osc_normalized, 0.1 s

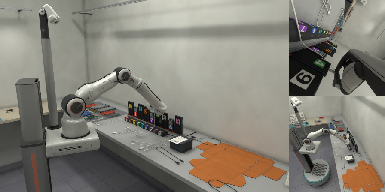R 784 401 980, 75 64 -15, -65 76 1, 0, tips 23 57 155, 27 75 158, 9 64 89, -14 61 80, -31 59 73. Base. Camera -7 -1375 1538, 34 91 -24, 94 -35 -1

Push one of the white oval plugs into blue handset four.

[0.000, 0.000, 0.000, 0.002, -0.001, -0.116, 1.00, 0.000, 0.000, 0.000, 0.000, 0.000, 0.000, 0.000, 0.000, 0.000, 0.000, 0.000, 0.000, 0.000, 0.000, 0.000, 0.000, 0.000, 0.000]
